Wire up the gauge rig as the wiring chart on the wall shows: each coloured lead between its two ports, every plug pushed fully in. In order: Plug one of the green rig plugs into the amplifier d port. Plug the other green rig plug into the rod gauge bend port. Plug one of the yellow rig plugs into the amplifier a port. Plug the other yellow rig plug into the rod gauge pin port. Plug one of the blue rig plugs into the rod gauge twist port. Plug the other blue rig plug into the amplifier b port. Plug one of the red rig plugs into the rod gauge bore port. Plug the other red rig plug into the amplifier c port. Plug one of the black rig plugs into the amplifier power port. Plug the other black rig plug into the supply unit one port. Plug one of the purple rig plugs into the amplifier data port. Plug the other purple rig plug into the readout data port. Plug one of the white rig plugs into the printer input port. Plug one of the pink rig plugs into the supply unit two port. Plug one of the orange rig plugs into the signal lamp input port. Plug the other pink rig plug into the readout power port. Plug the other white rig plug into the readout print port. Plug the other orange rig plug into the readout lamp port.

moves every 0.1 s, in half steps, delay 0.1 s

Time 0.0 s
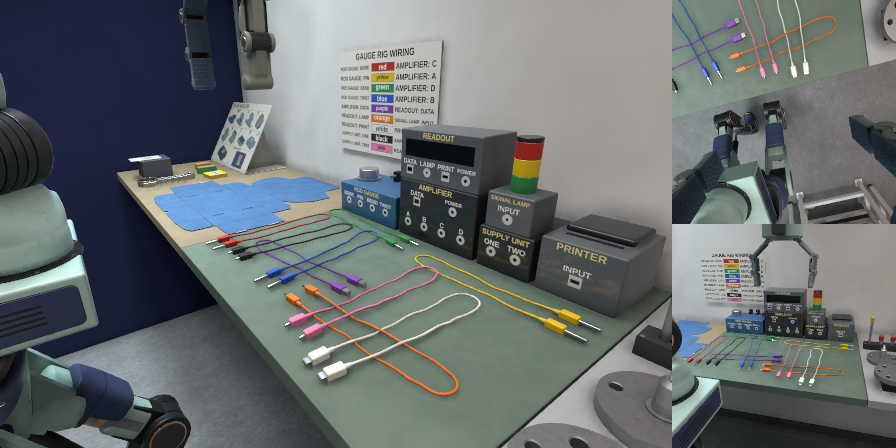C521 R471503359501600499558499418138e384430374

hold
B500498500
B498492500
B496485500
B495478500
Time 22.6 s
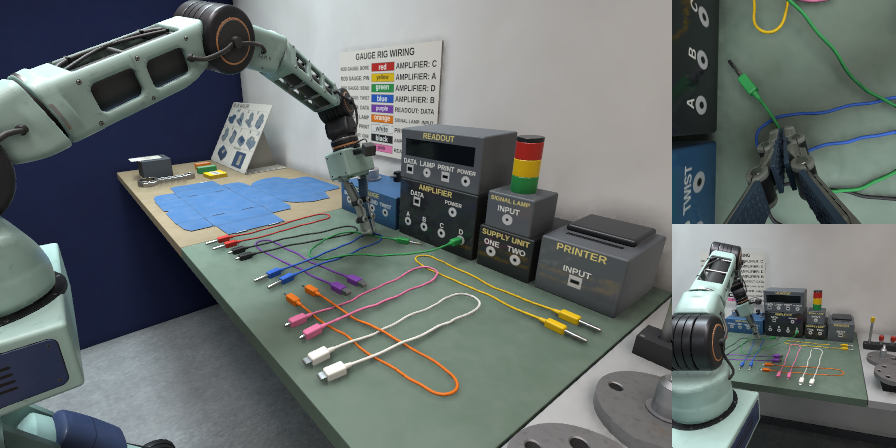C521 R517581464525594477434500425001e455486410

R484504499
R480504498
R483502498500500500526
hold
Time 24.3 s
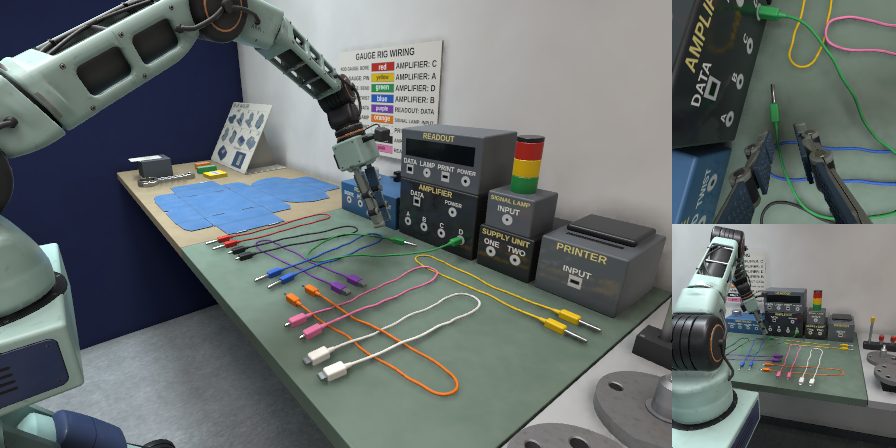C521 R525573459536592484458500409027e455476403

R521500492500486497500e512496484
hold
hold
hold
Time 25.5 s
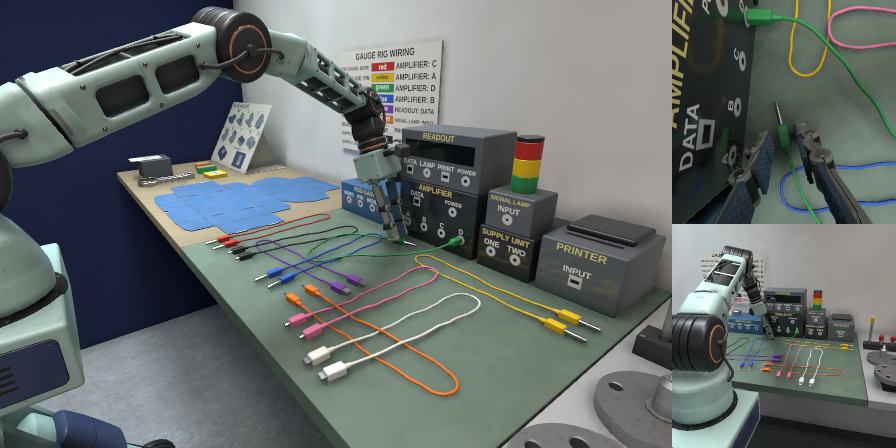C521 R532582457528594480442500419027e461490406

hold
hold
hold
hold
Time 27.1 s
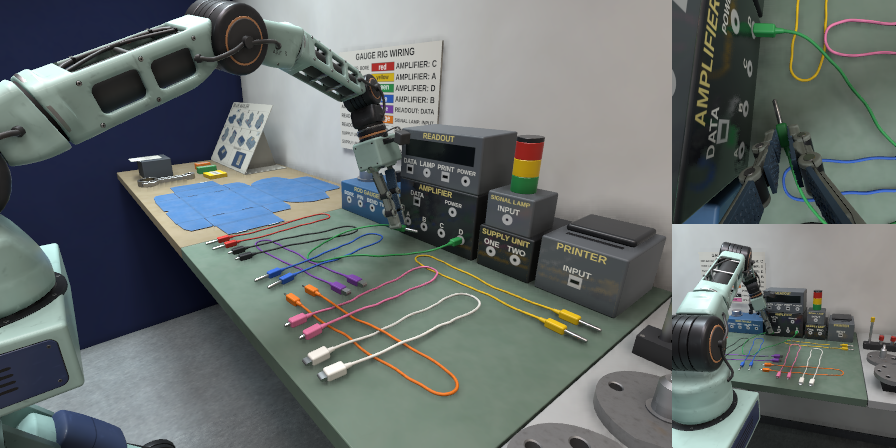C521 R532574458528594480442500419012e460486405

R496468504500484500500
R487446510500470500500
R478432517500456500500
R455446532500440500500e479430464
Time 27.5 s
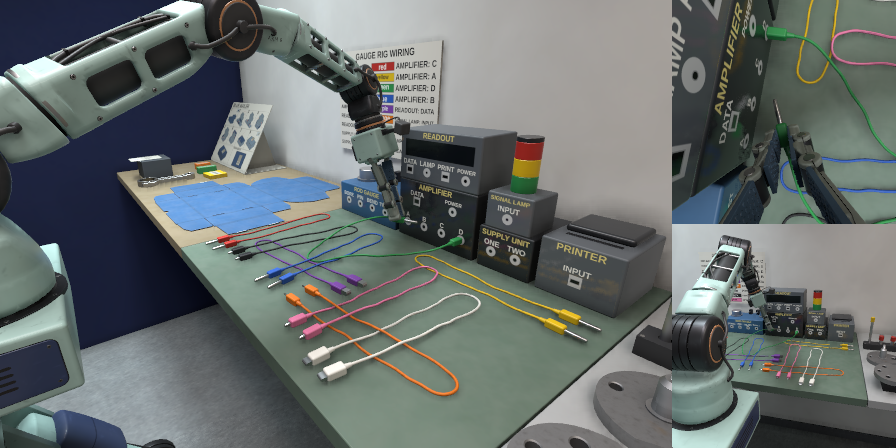C521 R530566459531594485457500410012e457476401

R433474547500426500500
R423500554500424500500
R422514558501426501500
R426524560500428503500
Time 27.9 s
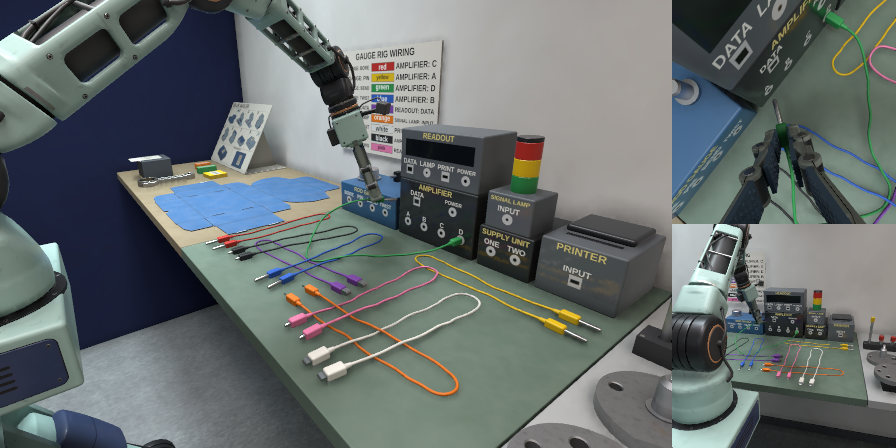C521 R516561469535594502509499400012e453465395

R436530555500432503500
R467540549501446501500
R497548541501464501500
R513544529501480501500
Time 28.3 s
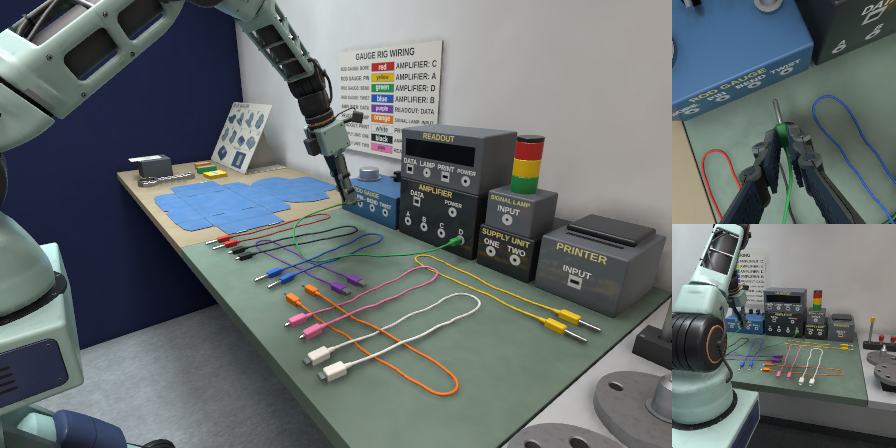C521 R506567480531594516549499413012e454466395

R515532517
R509514505503498500500
R504504501
R501500499500500500500
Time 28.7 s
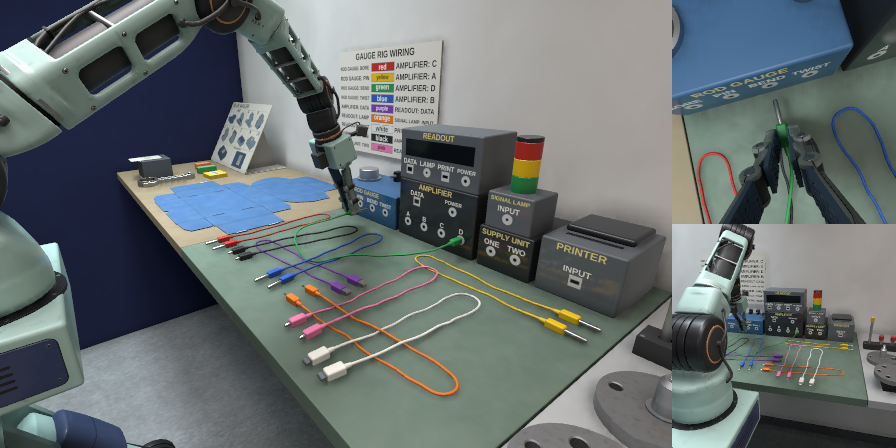C521 R508575484528594520557500418012e458473397

Re506504497
R500500500
hold
hold
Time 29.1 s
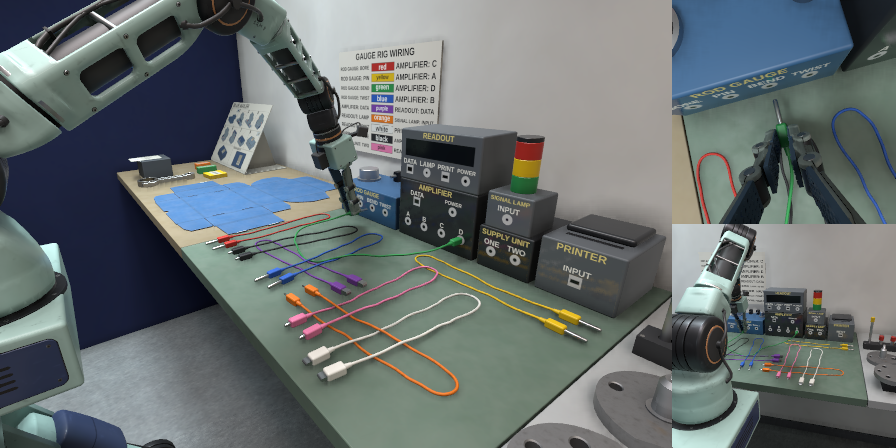C521 R508575484528594519557500418012e459473397

hold
hold
R503500503
R506500506
R506500508
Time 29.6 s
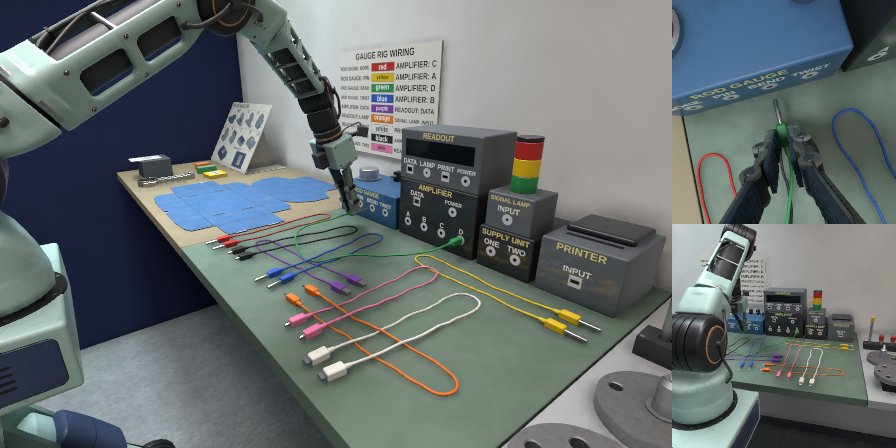C521 R509575485528594519557500418012e459474397

R506498508
R506498506
R506500506500498500500
R507502507
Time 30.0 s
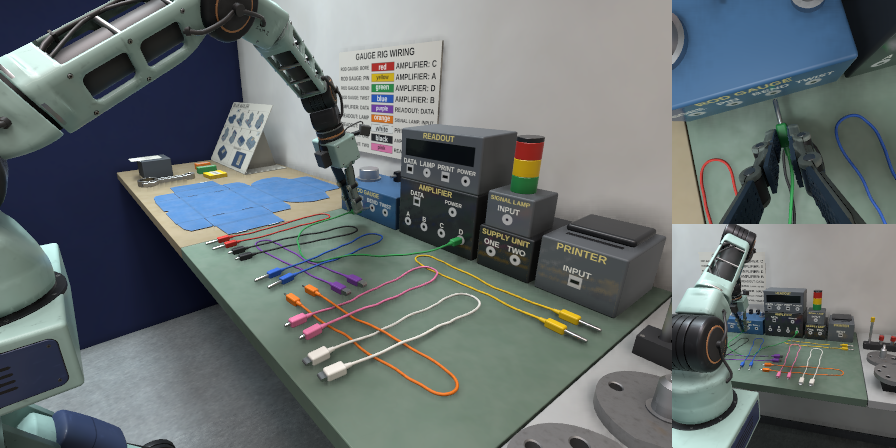C521 R510574486528594519557500418012e459475398

R510500507
R510498507
R510500507
R510500507
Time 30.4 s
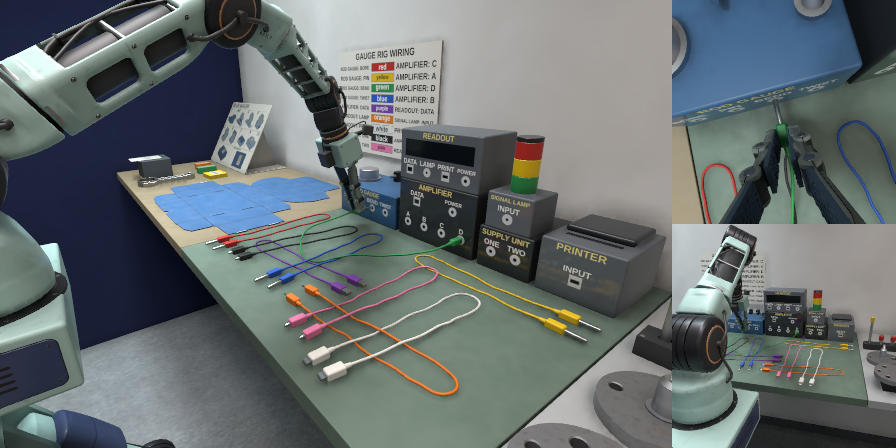C521 R512574487528594519558500418012e460478399

R511498508
R509498508501500499500
R509498508
R510498510
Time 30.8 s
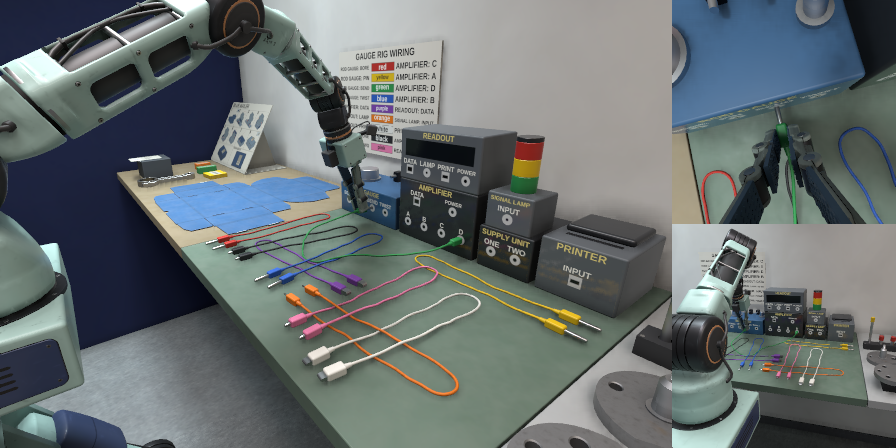C521 R514575489528594519557500418012e461480400

R513498510
R513498510
R510498510
R514498511
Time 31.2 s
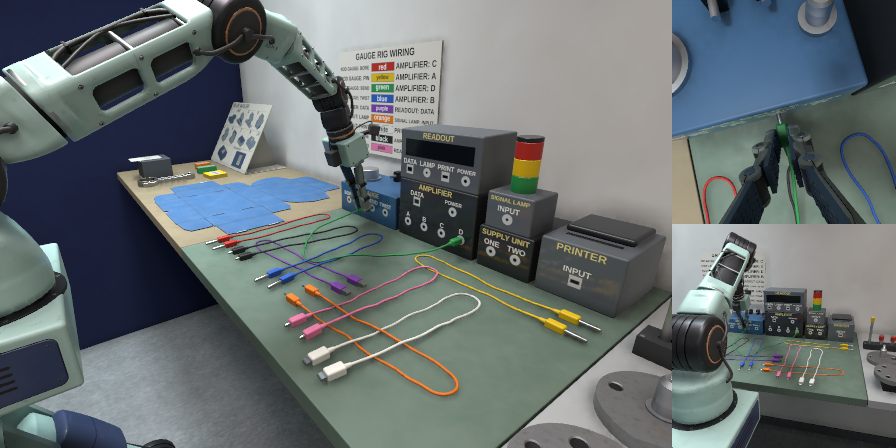C521 R515575490527594519557500418012e461482401

R517498514
R519498515
R520498517
R520498517
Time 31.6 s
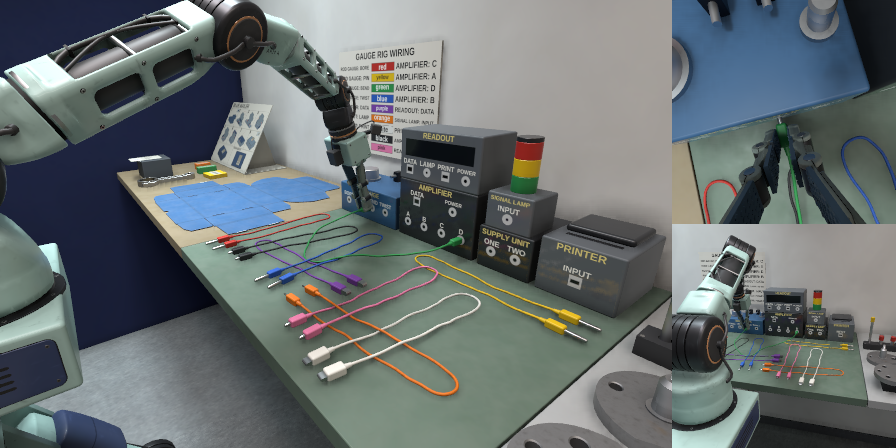C521 R517575491527595518557499418012e461485403

R522498515
R522498515
R523498516
R501500501503500497500
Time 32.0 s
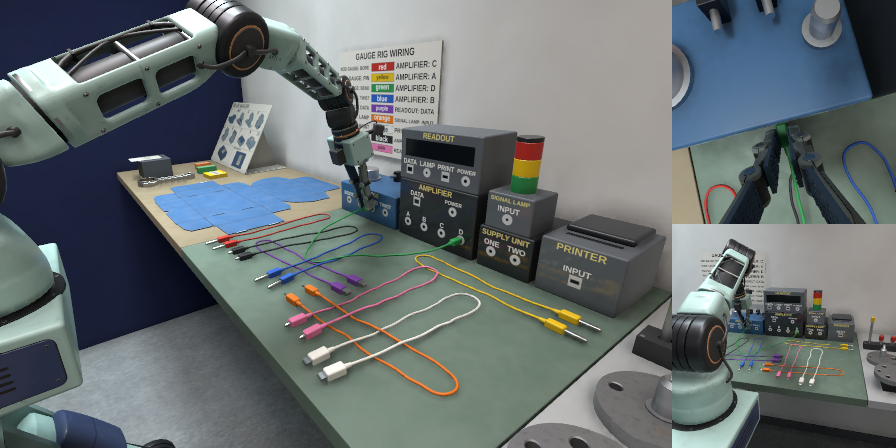C521 R518575492526595517558499418012e462487404

hold
R501500501
hold
hold
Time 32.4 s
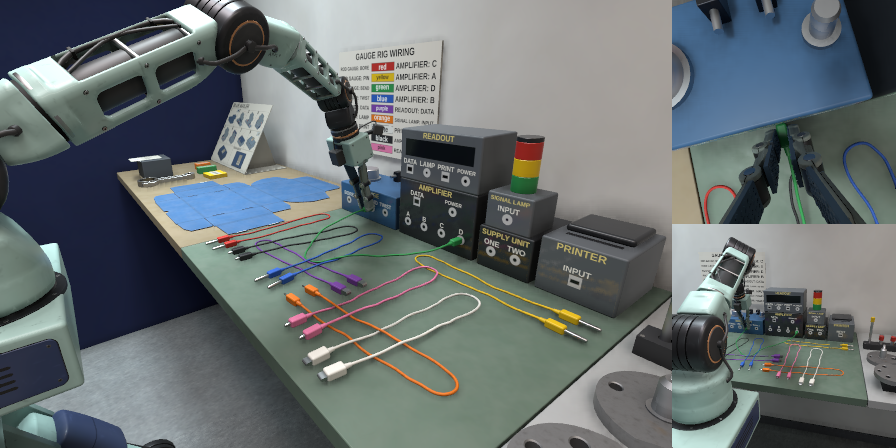C521 R518575491527594518557499418012e461485403

hold
R500498500503500497500
R497496500
hold
hold
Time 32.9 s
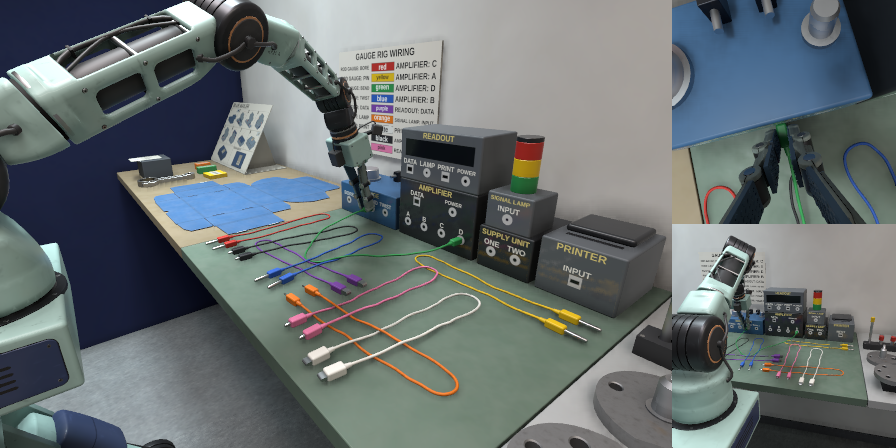C521 R518575491528594519557499418012e461484403

R500498500
hold
hold
hold
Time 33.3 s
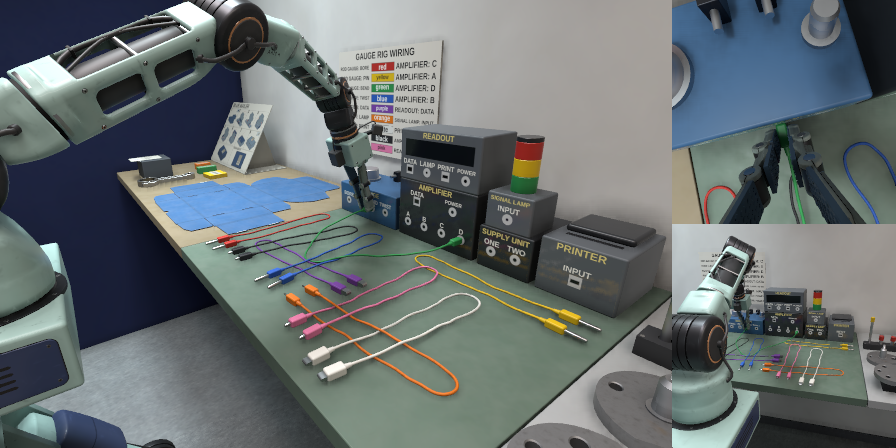C521 R518575491528594519557499418012e461484403

R500500500
hold
hold
hold
R500500500500500500516
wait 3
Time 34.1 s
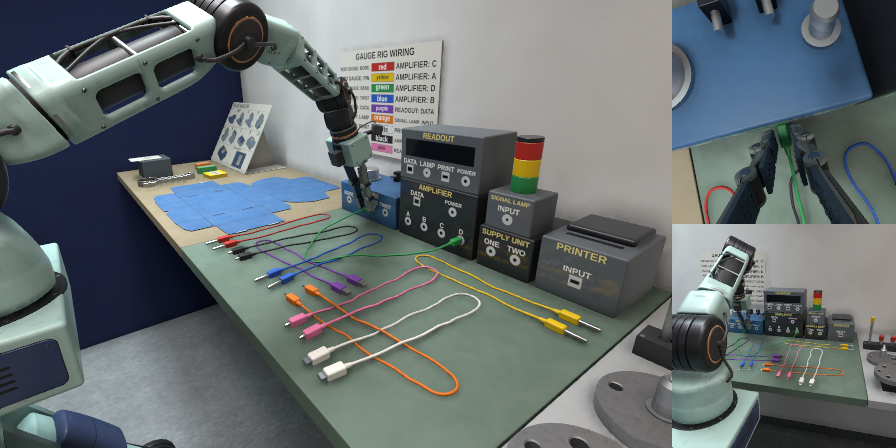C521 R518575492528594519557499418028e461484403

hold
R494492494
R483480489
R474468481
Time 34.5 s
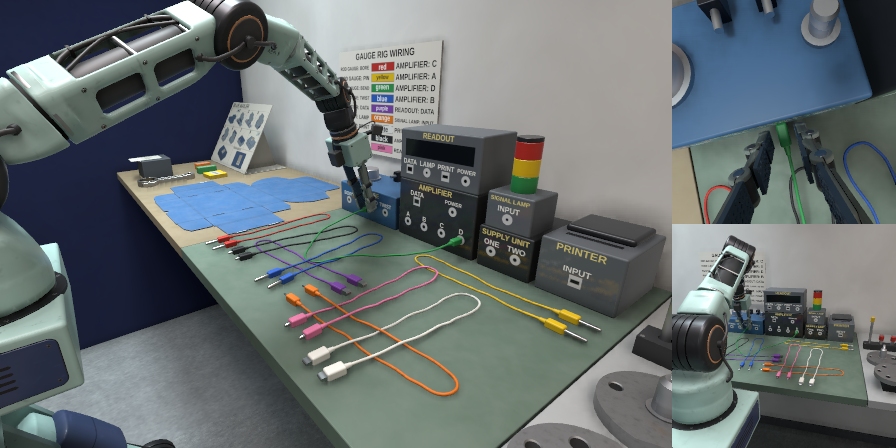C521 R517574491528594519557499418028e461483402

R470464474
R481466462500506500500
R502474449500514500500
R524484440500520500500
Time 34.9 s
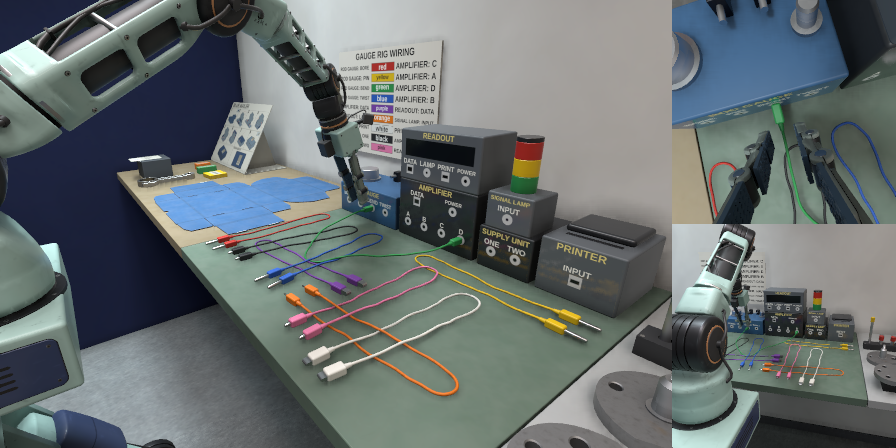C521 R512566484530594519555500416028e457470395

R537492436500524500500
R541496437500526500500
R545498435500528500500
R547496434500528500500e508490477
